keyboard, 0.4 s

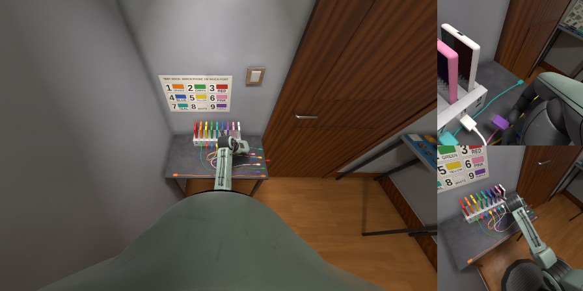R 123 804 525, -12 97 23, 97 6 24, 2, tips 23 41 128, 24 69 132, 8 54 76, -13 51 68. Base. Camera 1644, 0 82 58, 100 0 0

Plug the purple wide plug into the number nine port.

> d11 f25 w22 e5 x1
